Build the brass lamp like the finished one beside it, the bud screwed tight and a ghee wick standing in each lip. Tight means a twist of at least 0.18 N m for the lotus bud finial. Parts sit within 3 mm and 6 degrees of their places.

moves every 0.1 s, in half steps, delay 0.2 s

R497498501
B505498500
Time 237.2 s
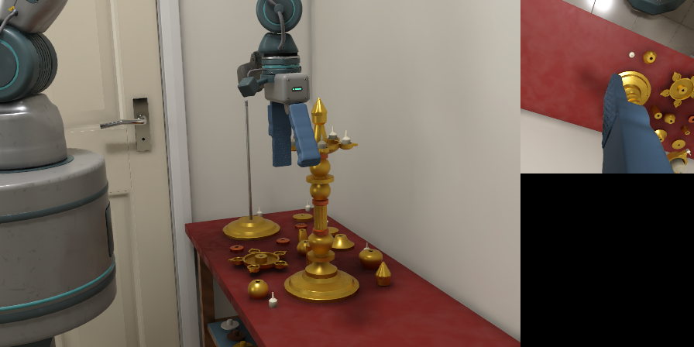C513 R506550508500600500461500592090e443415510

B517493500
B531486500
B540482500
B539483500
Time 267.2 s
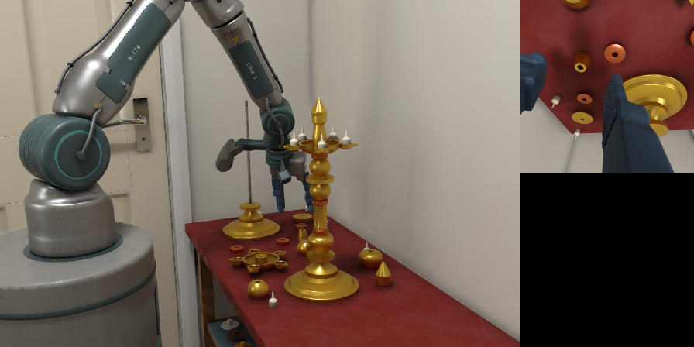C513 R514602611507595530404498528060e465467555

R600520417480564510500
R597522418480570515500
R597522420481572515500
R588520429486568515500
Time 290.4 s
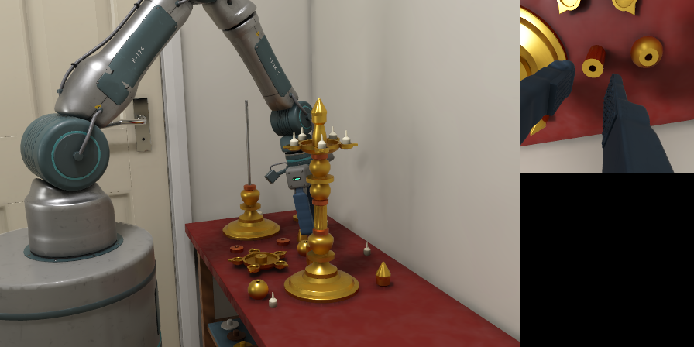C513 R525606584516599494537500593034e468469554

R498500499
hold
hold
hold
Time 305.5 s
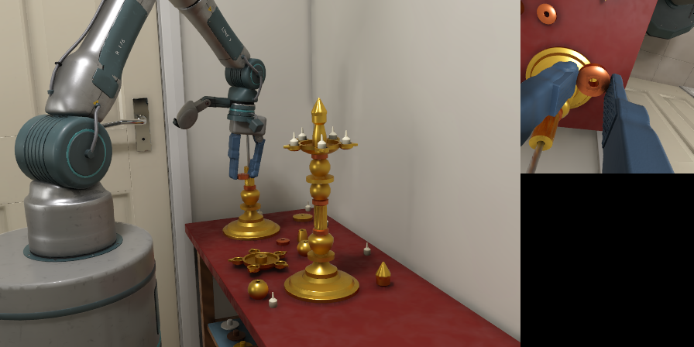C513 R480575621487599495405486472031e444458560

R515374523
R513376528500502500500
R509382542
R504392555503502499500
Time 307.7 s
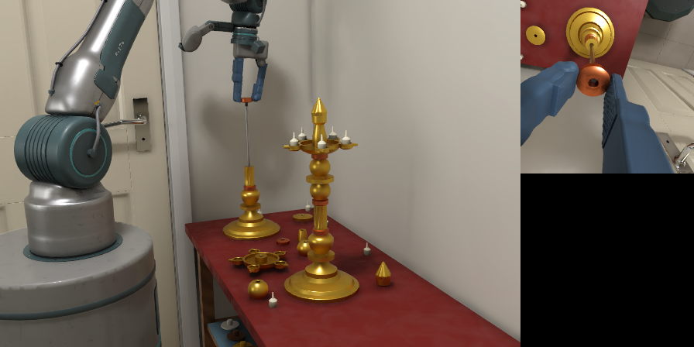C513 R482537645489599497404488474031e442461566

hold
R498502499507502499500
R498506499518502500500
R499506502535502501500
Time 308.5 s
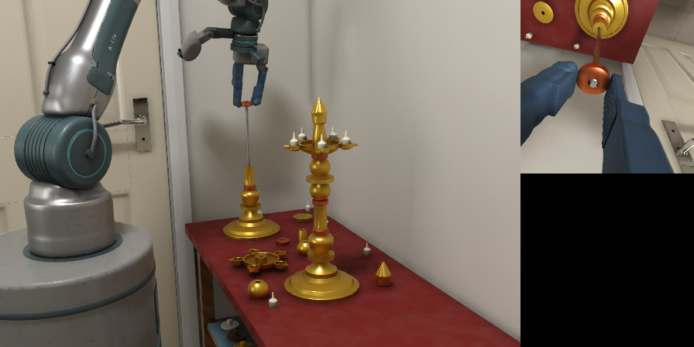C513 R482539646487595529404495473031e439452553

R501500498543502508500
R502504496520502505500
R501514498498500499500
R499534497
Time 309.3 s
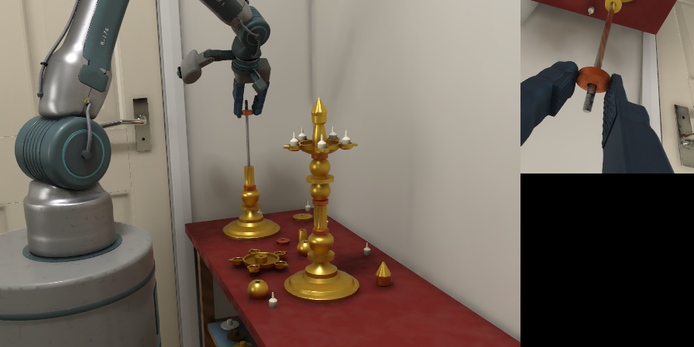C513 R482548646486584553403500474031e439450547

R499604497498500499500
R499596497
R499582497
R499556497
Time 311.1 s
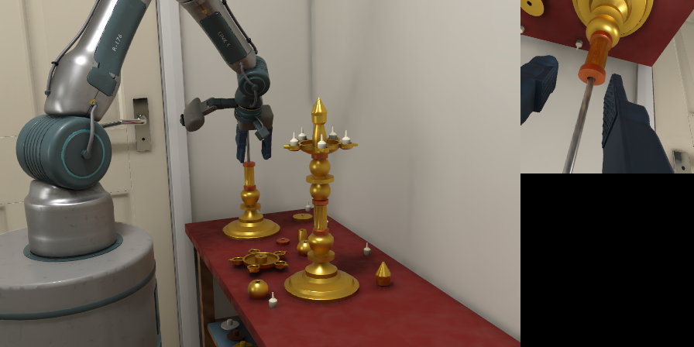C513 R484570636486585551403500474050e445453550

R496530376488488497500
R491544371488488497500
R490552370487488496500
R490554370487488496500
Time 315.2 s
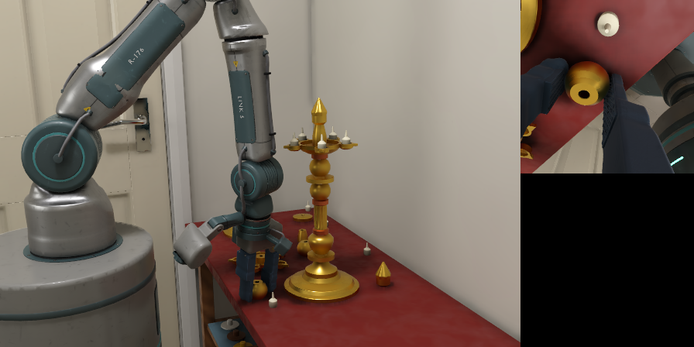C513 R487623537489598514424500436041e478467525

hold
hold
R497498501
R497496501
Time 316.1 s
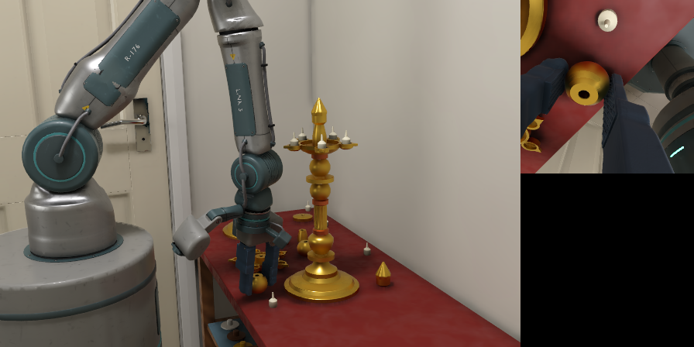C513 R487616538490598514418500443041e471461524

R476396582505530509500
R472408598504516511500
R473414605505508512500
R475418606505502512500
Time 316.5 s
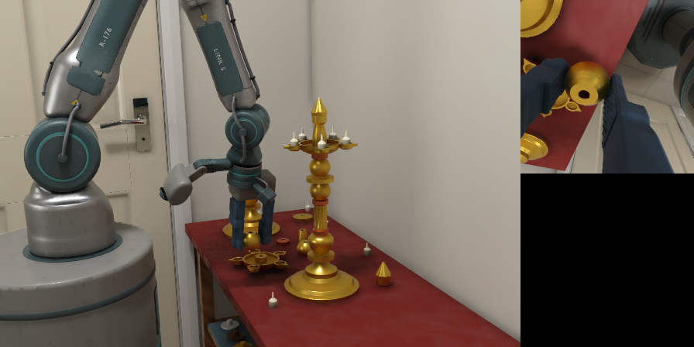C513 R482595552488598517407496463041e449448526

R480416606505498509500
R485412604503498508500
R490408602502500505500
R498404597501502503500
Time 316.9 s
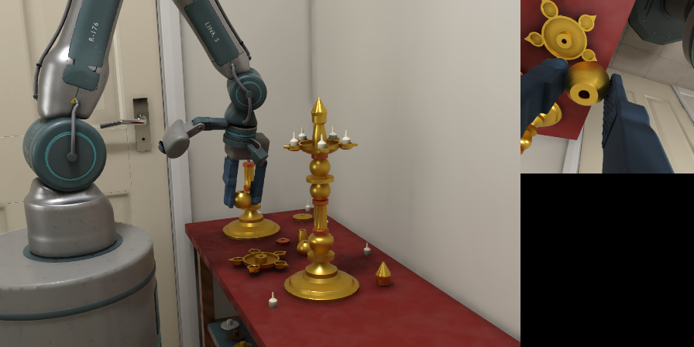C513 R478579573482597518408490463041e438445529

R502400592500506500500
R507398590501508498500
R512400590500510496500
R513404593499510493500
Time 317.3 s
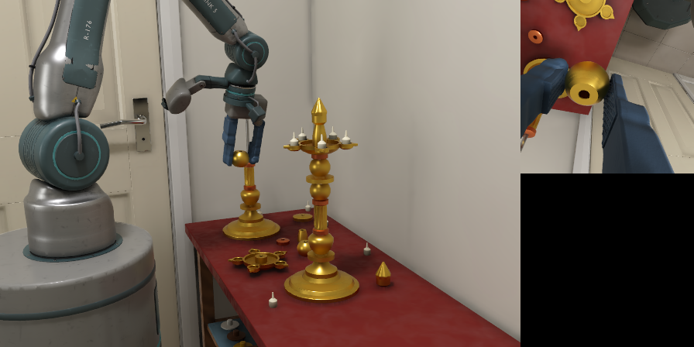C513 R478560592483597517406489466041e431443530

R513410597499510493500
R510418603499508493500
R509428609500506491500
R506442616500502491500
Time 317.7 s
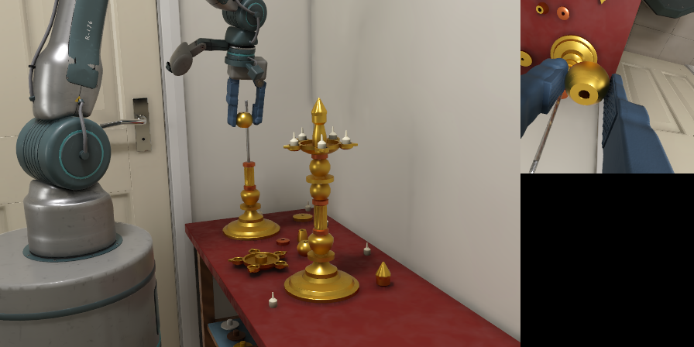C513 R481544609488598516404492473041e430444533

R500454618502500492500
R498472606503498495500
R496484587503498495500
R494494562504498495500
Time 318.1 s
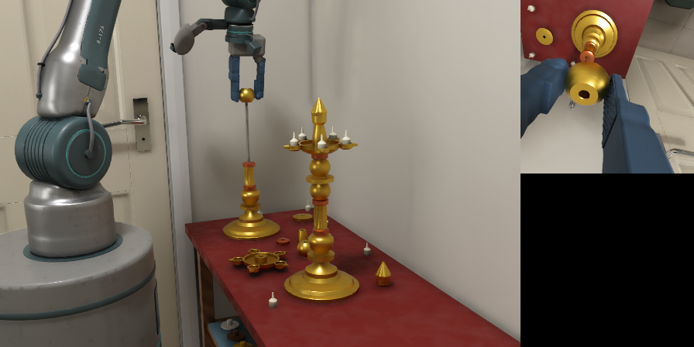C513 R482533635494599515403498474041e435449548

R495500542504500497500
R498500519
hold
hold
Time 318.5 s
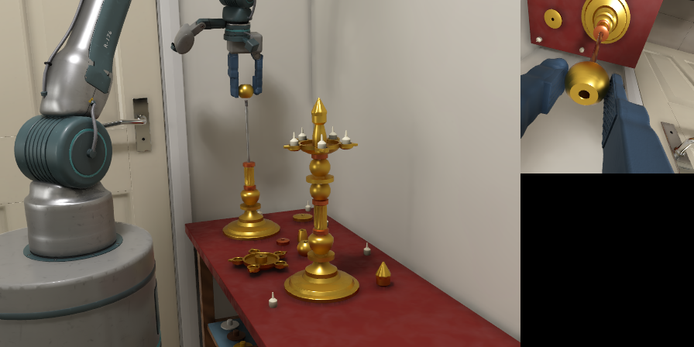C513 R481533645495599516404500474041e436452555

hold
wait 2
R501496494
hold
hold
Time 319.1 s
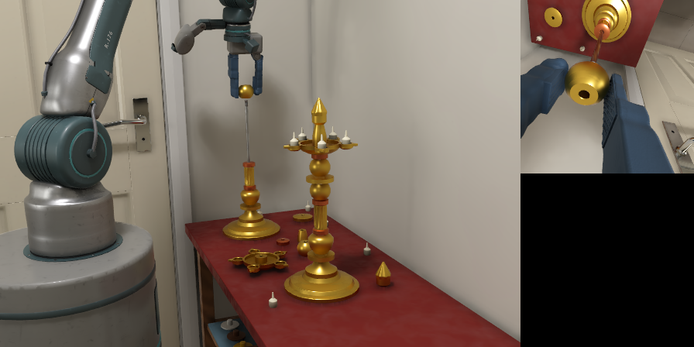C513 R481533645495598517404500474041e436452555

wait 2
R497498496
R497502496
R499506497
R500508496
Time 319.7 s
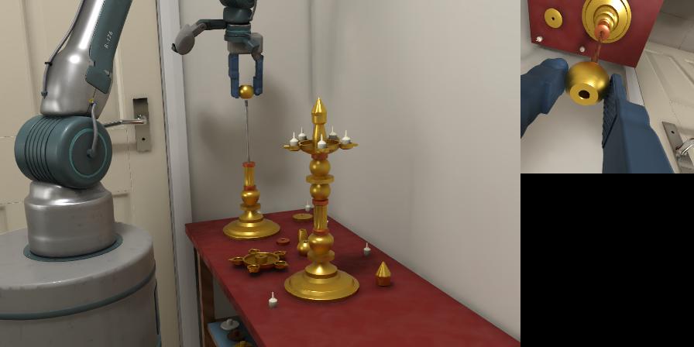C513 R481533645495598517404500474041e436452554

R500508496
R497506496
hold
R499498497
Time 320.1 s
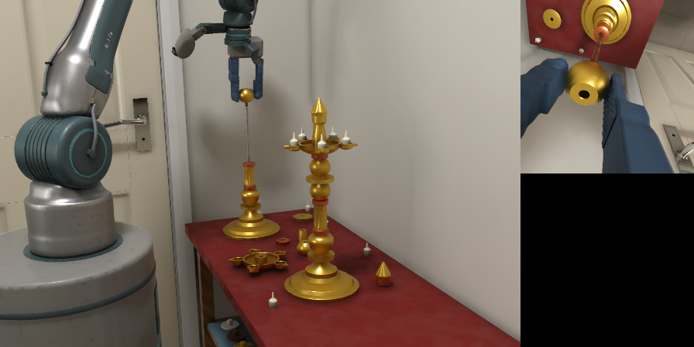C513 R481536645495598517404500474041e436452555

hold
hold
hold
R499514497
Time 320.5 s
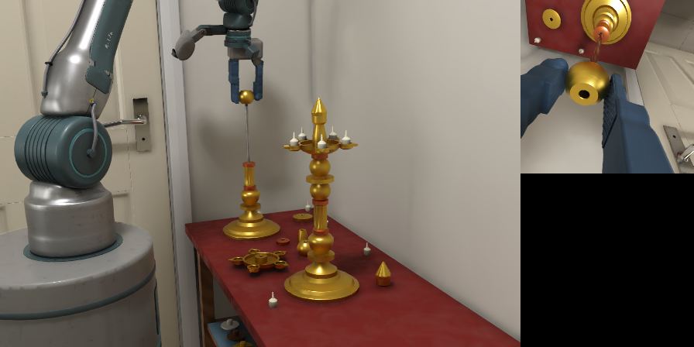C513 R481536645495598517404500474041e436453555

R499532497503500499500
R499546497508500502500
R499544497514500503500
R496538498522500506500
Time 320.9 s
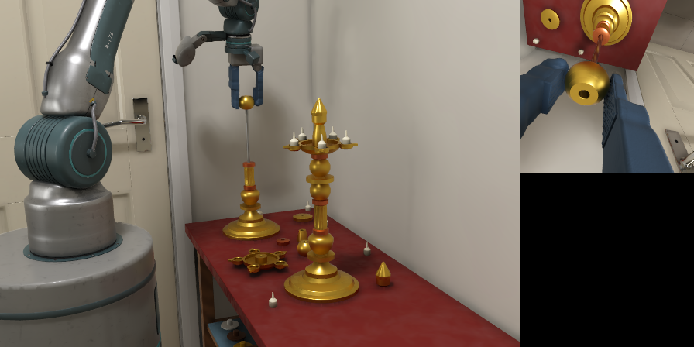C513 R481541645495598518404500473041e437453555

R498530499526502506500
R498524499528502507500
R498522499528500507500
R498522499526500506500
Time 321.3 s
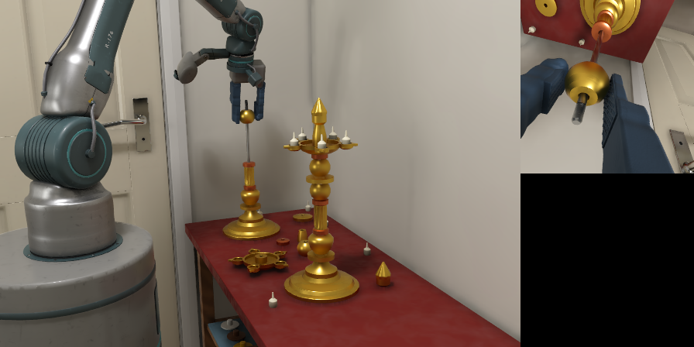C513 R481550645491593534404500474041e438452552

R499522497523500507500
R498522499522500506500
R499526497518500504500
R499538497508502502500
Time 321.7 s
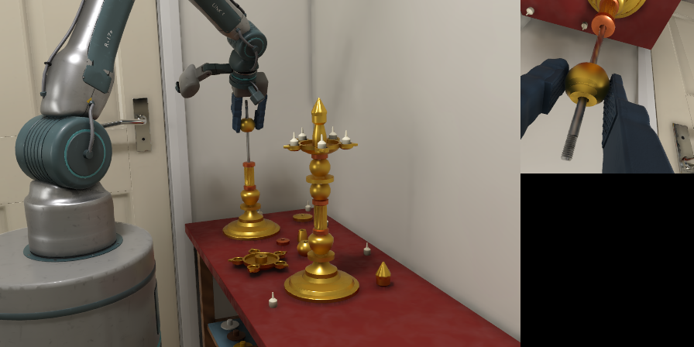C513 R481555646487587548404500473040e439451550

R499548497498502499500
R499562497
R499566497
R500552496
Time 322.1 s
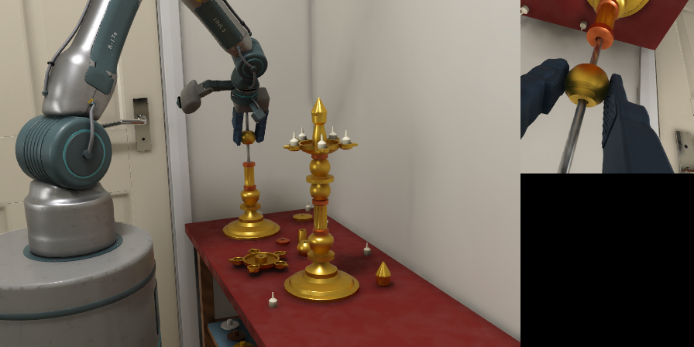C513 R481566646486585551403500474040e443454553

R498534495500500500510
R497512496
R497502496
hold
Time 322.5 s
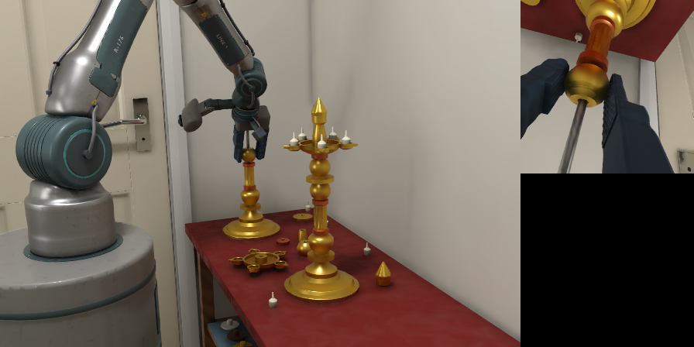C513 R481575646486585551403500474041e446457557

hold
hold
R500484487500500500513
R503468470
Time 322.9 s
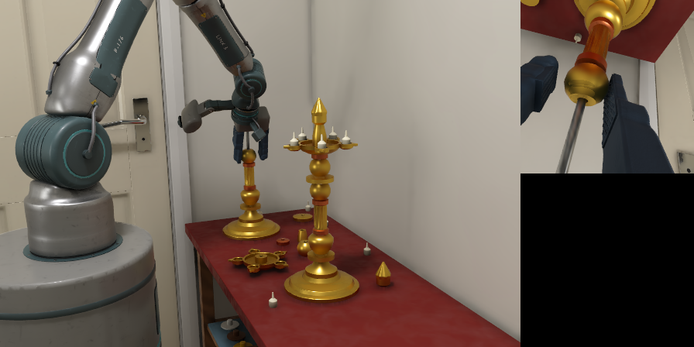C513 R481574646486585551403500474050e446457557

R509452449
R515450438500498500500
R524462447496494498500
R535486464492488498500
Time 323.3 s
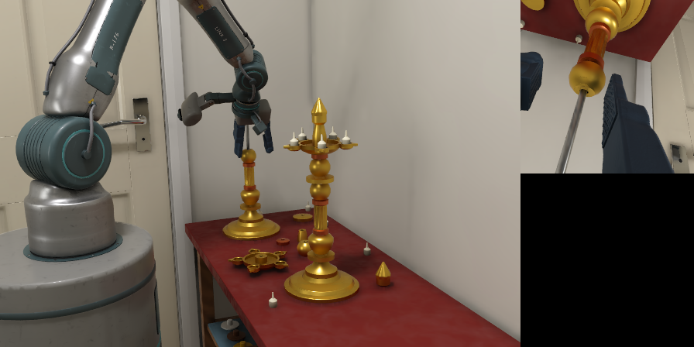C513 R482567637486584552404500474063e443452549

R560516482487476498500
R584540492483464498500
R588560507478456496500
R575570523478454491500
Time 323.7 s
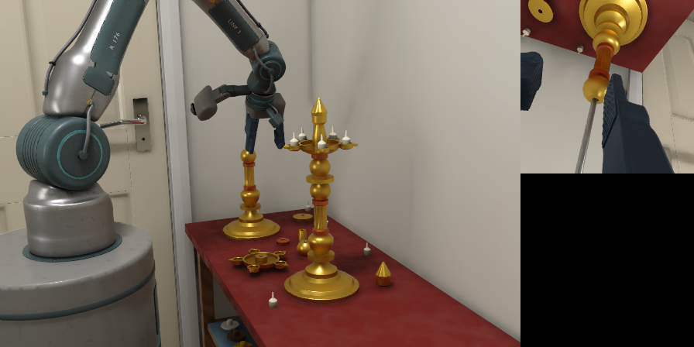C513 R494569633480588542409499459063e452457552

R558578541477452487500
R546582551478450485500
R536588560479448483500
R531592564480448481500
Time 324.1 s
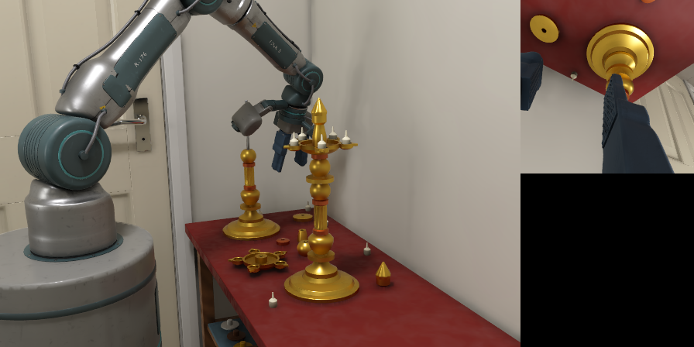C513 R508584640475595519428495431063e466477568

R528594567482448478500
R527594564485450477500
R527590555489454477500
R527582544493458479500
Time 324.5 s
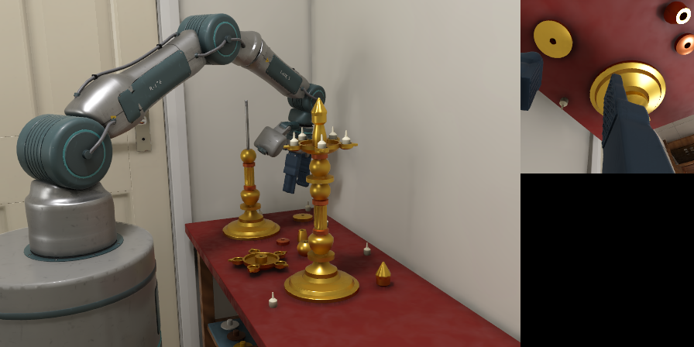C513 R514603653485599498456491411063e470503586

R523562531494468484500
R514540518496478489500
R505516507501488494500
hold
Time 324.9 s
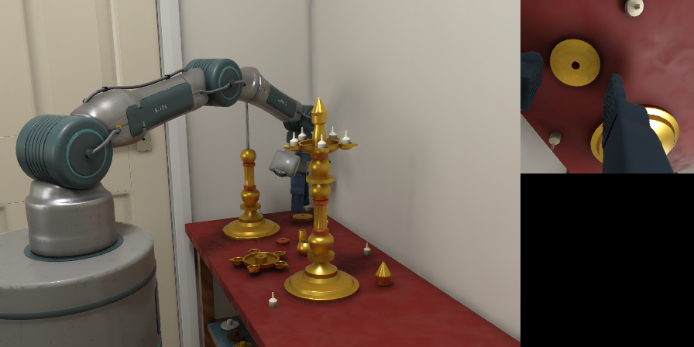C513 R520617660496599490477489403063e469522593

hold
hold
hold
R499512497
R499526497
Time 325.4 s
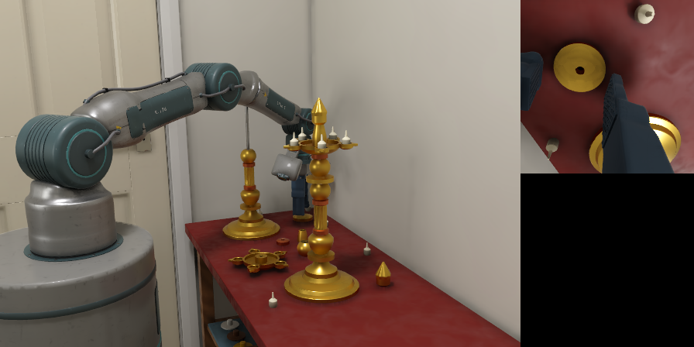C513 R520618660498600490479490403063e469522593

R497532496
R499522497500500500483
R499510497
R500502500
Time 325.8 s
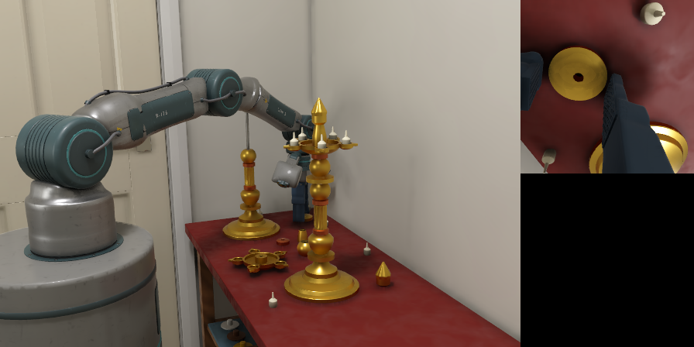C513 R520623660498599490479490403063e469526594

hold
hold
hold
hold
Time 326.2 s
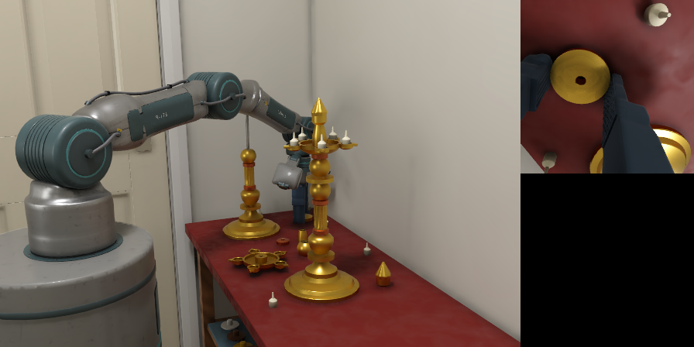C513 R520623661498600491479490403055e469527594

R498486495500504500500
R496470494500508500500
R493438488501518503500
R488412483504526506500
R486386478505532509500
R486376478505534509500
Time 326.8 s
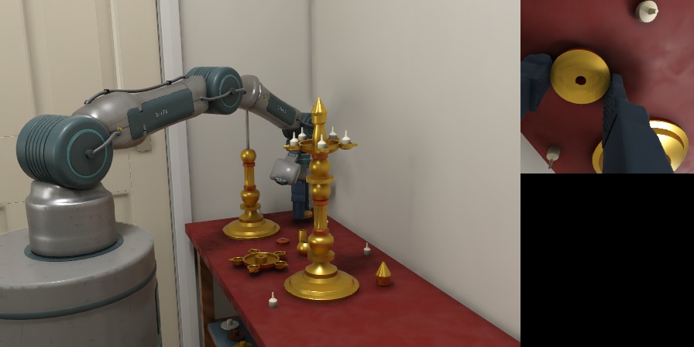C513 R519616660496600491471490405055e469517592

R485370480505534507500
R485370481504534506500
R482370482505534504500
R481370484503534504500
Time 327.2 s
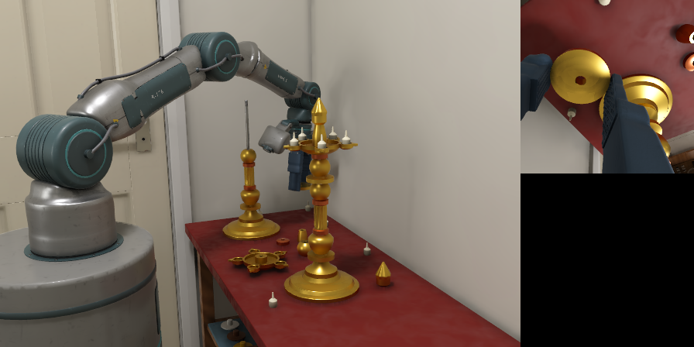C513 R516593656489599496450492414055e468498585

R478370485504534502500
R474372485502534501500
R468376484501534498500
R461376483499534497500
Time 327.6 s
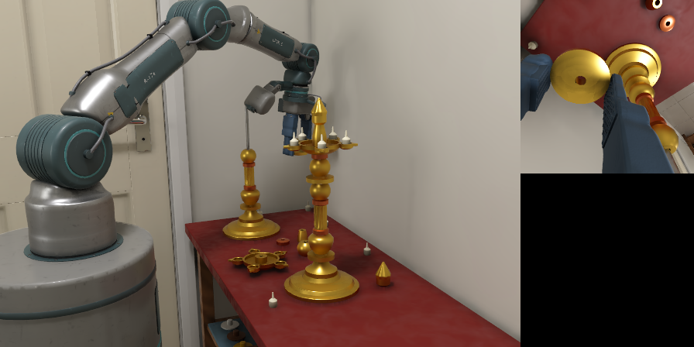C513 R513567653487599502430492429055e462483578

R452380484496536498500
R441388480495536497500
R424404478492536498500
R409420478492534498500
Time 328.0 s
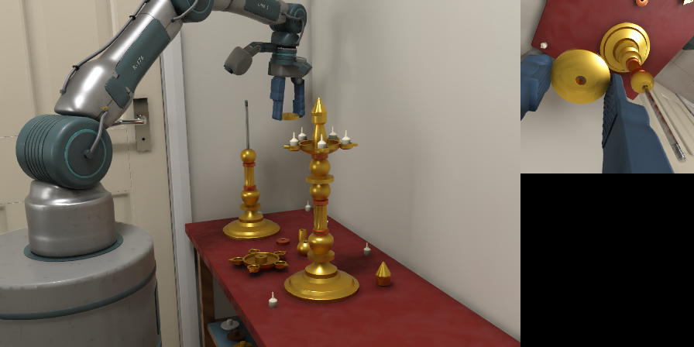C513 R504543650489599503414492449055e454470571

R402452477491528500500
R406484479491522500500
R432508485493512501500
R462516491496506503500
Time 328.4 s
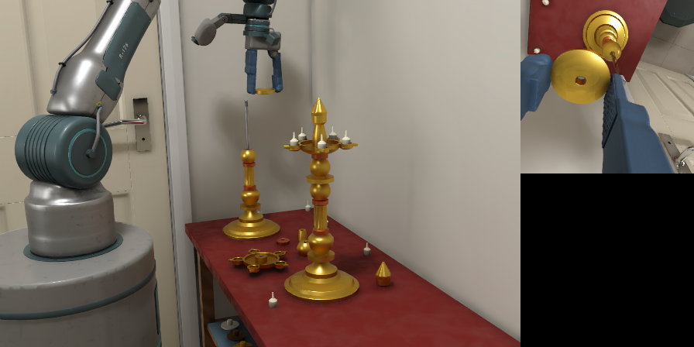C513 R486531645491600500405492470055e442460565

R486512493
hold
hold
hold
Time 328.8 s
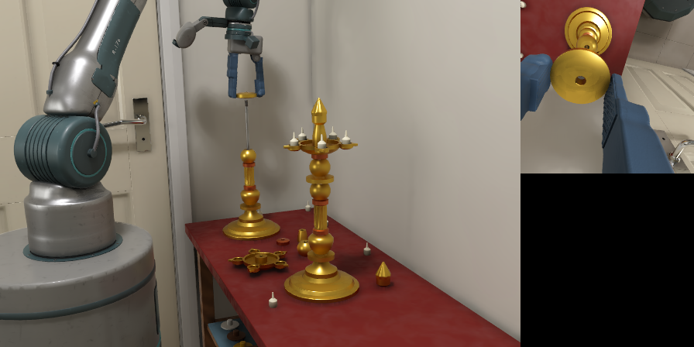C513 R479534644490599497404489474055e440458564

hold
R499498497
R499502497
R499506497
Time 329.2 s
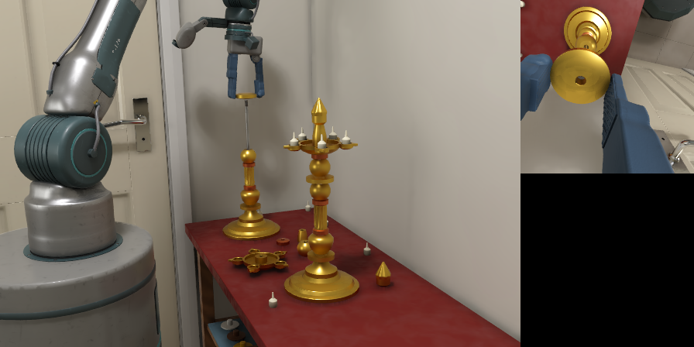C513 R479534644490599498404490474055e440458564

R499508497
R499508497
R499508497501500498500
R499504497
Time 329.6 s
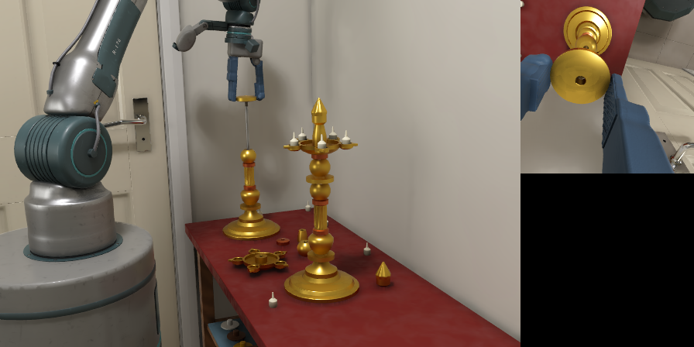C513 R479536644490599498404490474055e440459564

hold
hold
R499504497506500501500
R499512497515502501500
R498510499532502502500
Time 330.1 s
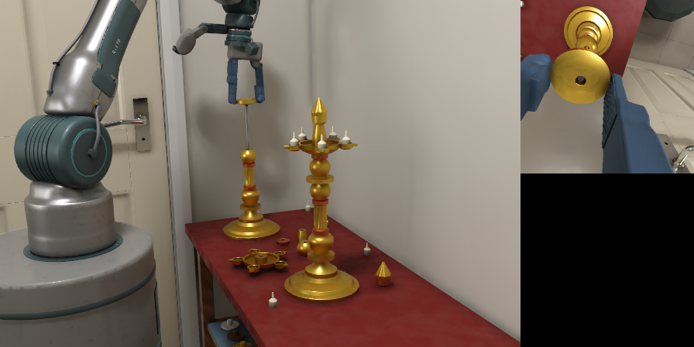C513 R479537644490600498404490474055e440459564

R497502501547502503500
R499502502556504505500
R499502502557504506500
R500502500552504507500
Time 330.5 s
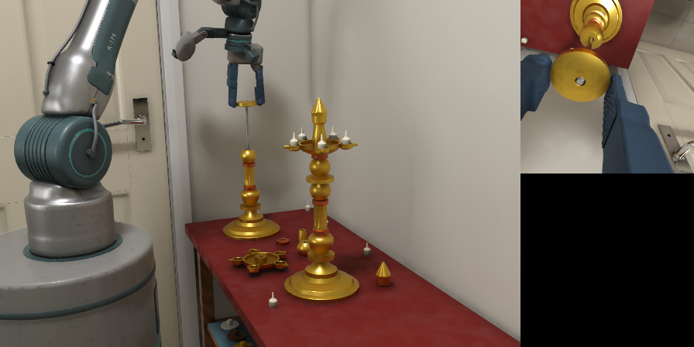C513 R479539645489597523404495473056e436451551

R501502498542502509500
R502506496
R500512496502502501500
R499530497494502499500
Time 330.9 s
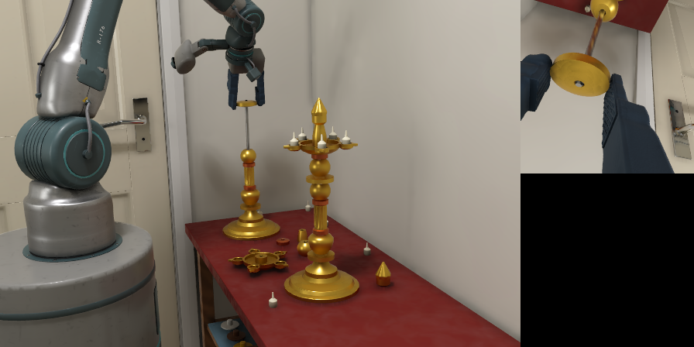C513 R479539646485582555404500473055e435447543

R497542496496500498500
R497568496
R499584497498500499500
R499590497
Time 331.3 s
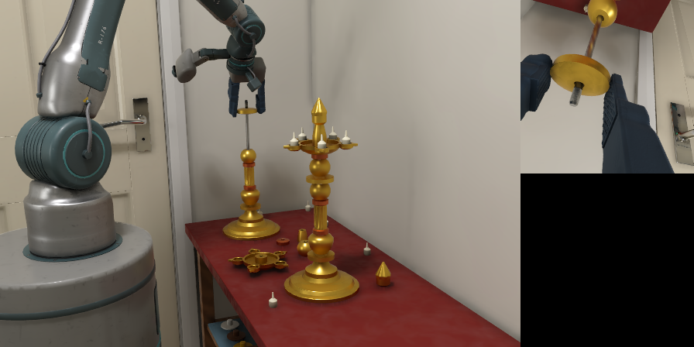C513 R479547645485584552404500474055e437449546

R499576497498500499500
R498554495
R498530495498500499510
R497512496500500500508
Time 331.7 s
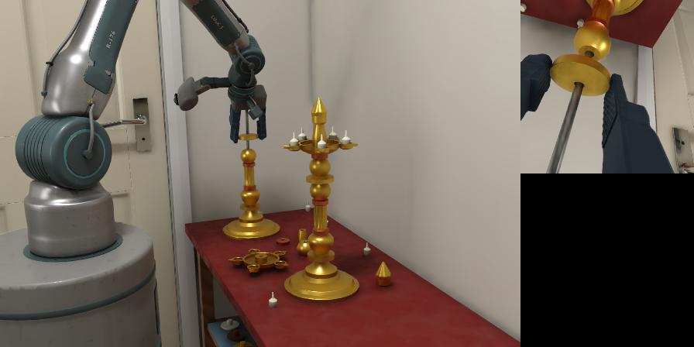C513 R479564646485585551404499474055e442454553

hold
hold
hold
hold
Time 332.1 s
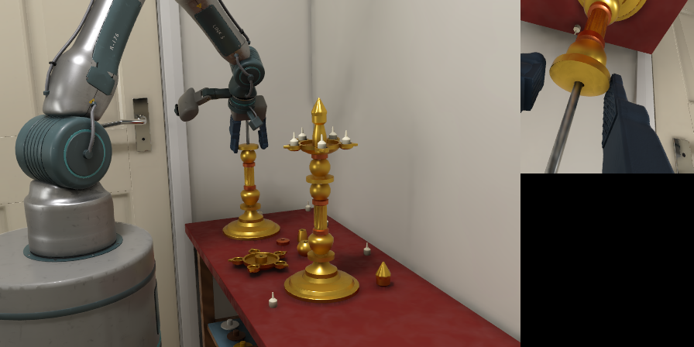C513 R479567646485585551404499473063e443454554

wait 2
R500482482
R503466466
R509450449
R514452440498500499500
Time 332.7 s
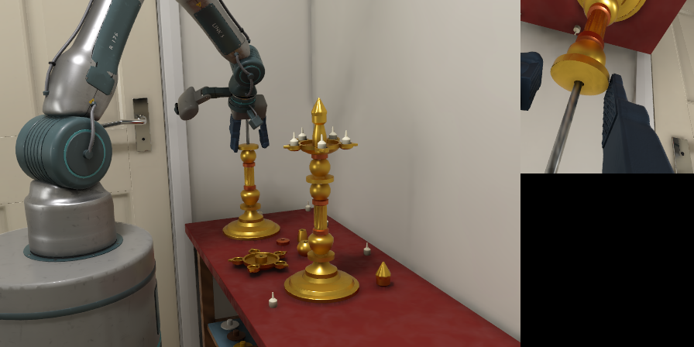C513 R479564643485585551404499473063e442452551

R519474443495500497500
R524506450488500497487
R537546447482500496500
R550574438477500493500
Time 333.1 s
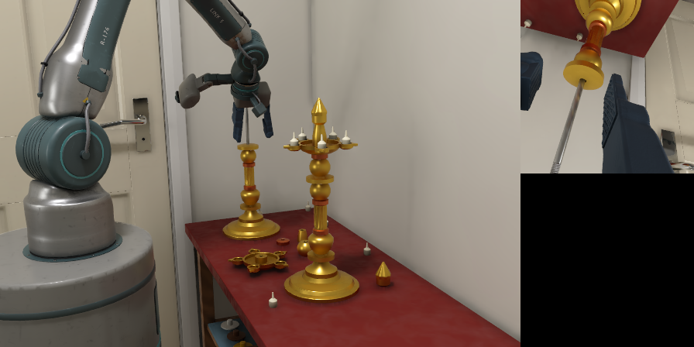C513 R483560632486586548404500474063e440449544

R559592429473498491500
R560596427470498492500
R563598426470498492500
R563598426471498490500
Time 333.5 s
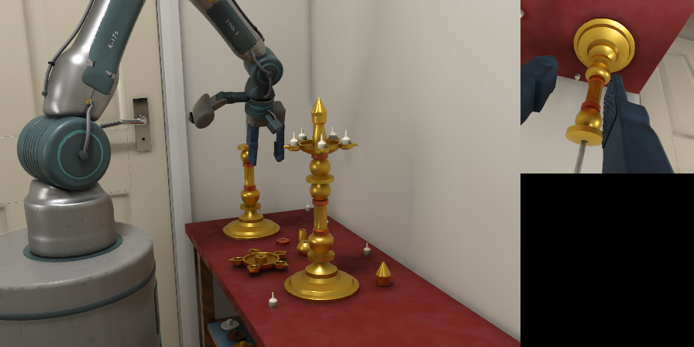C513 R494577619490594532404499473050e449454549

R561598425471498490500
R558598426472498489500
R555594433474496490500
R548586443476496490500
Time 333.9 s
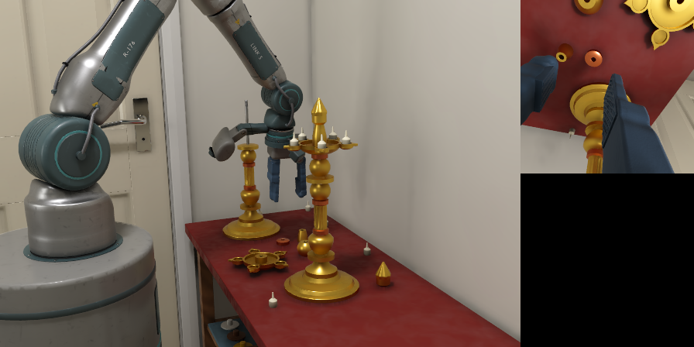C513 R507597605495599514404499471050e461464554

R533568460481498493500
R519546478489500495500
R507520490
hold
